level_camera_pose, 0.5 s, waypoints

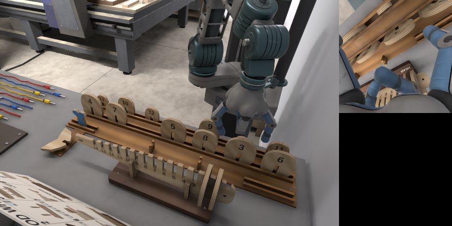R 203 429 451, -1 100 -1, -21 -1 -98, 83, tips 0 -126 136, 78 0 158, 0 -23 98, -39 0 158. Base. Camera 578, 2 63 78, 100 -3 0
R551607363499600499479499402083t500500500i500500500m500500500r500500500 B500500500

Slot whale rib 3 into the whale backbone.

R554613368500600500462500408084m500500501
